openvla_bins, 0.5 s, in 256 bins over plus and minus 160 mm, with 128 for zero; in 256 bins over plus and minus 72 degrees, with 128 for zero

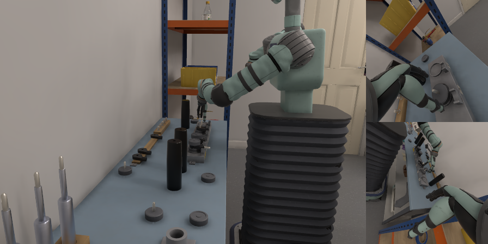R 389 -225 1810, -1 97 25, -80 14 -58, 81, tips 13 -8 104, 18 84 106, 3 87 105. L 102 -24 1529, -1 97 25, 20 25 -95, 68, tips 13 2 105, 18 -79 106, 3 -79 106. Base. Camera 451, 1 -97 -25

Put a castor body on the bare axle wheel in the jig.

128 128 128 128 128 128 255 128 128 128 128 128 128 128 128 128 129 102 121 128 128 128 255 128 129 128 128 126 128 128 126 128 128 128 128
